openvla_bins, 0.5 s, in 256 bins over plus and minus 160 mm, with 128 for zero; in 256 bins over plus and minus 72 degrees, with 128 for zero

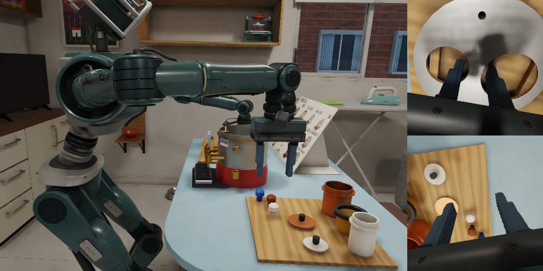R 161 80 688, -2 97 23, -100 -1 -5, 57. L 179 78 1379, -2 97 23, 7 -23 97, 32. Base. Camera 428, 2 -97 -24

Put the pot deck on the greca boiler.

128 128 128 128 128 128 132 128 123 126 128 128 128 24 128 128 128
